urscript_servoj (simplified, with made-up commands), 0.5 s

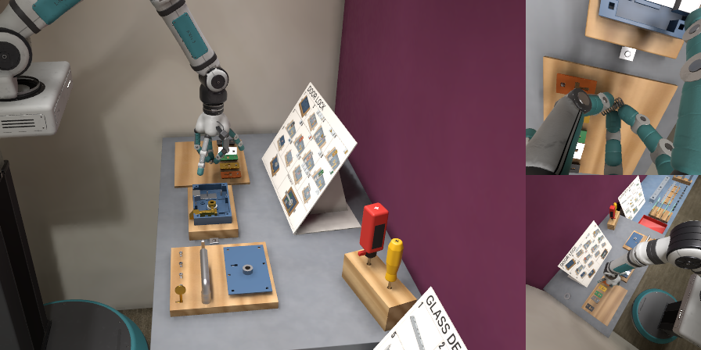R joints -12 48 104 -3 30 -123, 551 100 908, -4 -4 -100, -74 67 1, 10, tips 0 -13 147, 102 -33 138, 8 11 146, -7 10 147, -102 -33 138. Torso joints 826. Base. Camera 452 -1350 1713, 15 85 -51, 99 -16 2
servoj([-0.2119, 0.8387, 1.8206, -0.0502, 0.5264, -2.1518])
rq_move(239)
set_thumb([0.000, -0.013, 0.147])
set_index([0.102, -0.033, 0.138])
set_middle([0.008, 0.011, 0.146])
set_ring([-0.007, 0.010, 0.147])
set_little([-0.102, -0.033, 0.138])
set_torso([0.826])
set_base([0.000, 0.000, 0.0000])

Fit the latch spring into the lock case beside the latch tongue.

servoj([0.0116, 0.8411, 1.8216, -0.1469, 0.5567, -1.7446])
rq_move(255)
set_thumb([0.000, -0.008, 0.145])
set_middle([0.009, 0.008, 0.146])
set_ring([-0.006, 0.006, 0.145])
set_little([-0.101, -0.033, 0.137])
set_base([0.000, 0.000, -0.0001])
